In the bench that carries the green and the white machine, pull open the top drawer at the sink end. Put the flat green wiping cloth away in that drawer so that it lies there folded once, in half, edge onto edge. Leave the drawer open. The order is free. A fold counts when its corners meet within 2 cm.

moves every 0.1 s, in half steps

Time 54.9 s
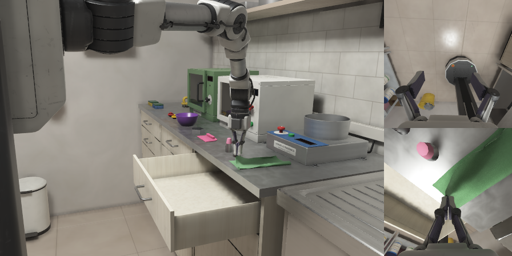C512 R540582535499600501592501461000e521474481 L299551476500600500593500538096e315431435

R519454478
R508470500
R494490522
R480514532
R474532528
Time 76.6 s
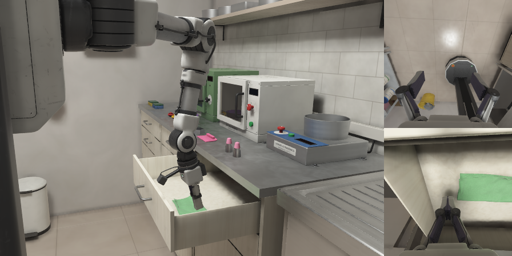C512 R504614490523597503462506592000e502483494 L299551477500600500593500538096e315431435

R487448512502500499540
R478428518504500499540
R473418524504500499540
R465416526502500501540
R458420528502500501530
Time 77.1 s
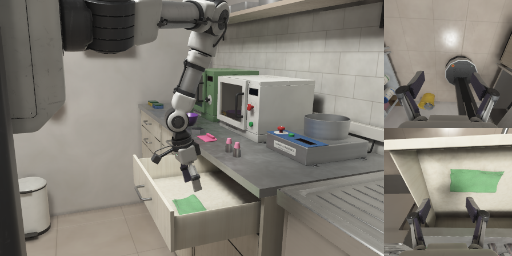C512 R499599495523597506462504592077e511469488 L299551476500600500593500538096e315431435

R452420529504500501500
R452424529
R459434525502500501500
R468448519
R482470509
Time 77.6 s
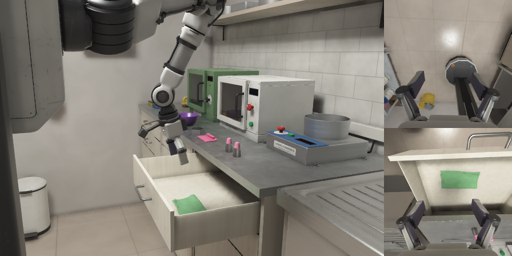C512 R487580503521597508462501592096e508456486 L299551476500600500593500538096e315431435

hold
hold
R499498498
R499496498502500499500
R499496496
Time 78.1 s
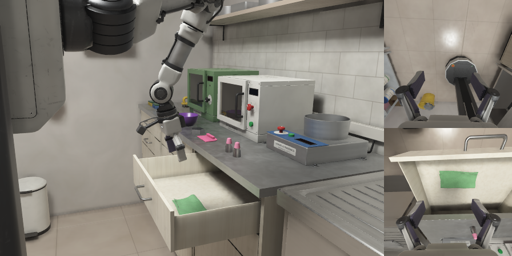C512 R487578503521597508462501592096e508455486 L299551476500600500593500538096e315431435

hold
hold
hold
hold
hold
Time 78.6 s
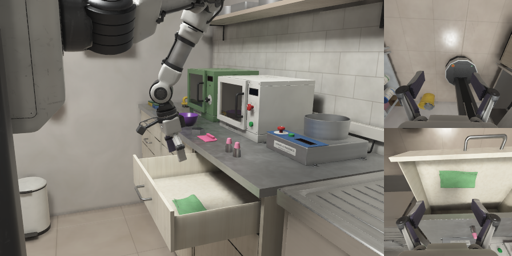C512 R487578503521597509462500592096e508455486 L299551476500600500593500538096e315431435

hold
hold
hold
hold
hold
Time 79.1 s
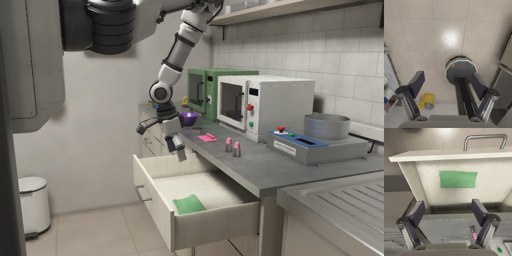C512 R487578503521597509462500592096e508455486 L299551476500600500593500538096e315431435

done
